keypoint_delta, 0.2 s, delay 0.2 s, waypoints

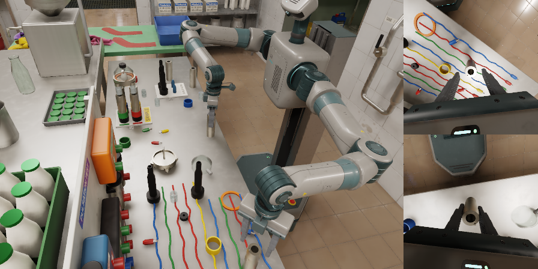R 76 801 1071, 0 100 0, -8 0 -100, 42. L 182 728 398, 0 100 0, 83 0 -56, 68. Base. Camera 888, 2 64 77, 100 -4 0

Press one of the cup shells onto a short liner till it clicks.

R479431528506500487495500513 L500500500
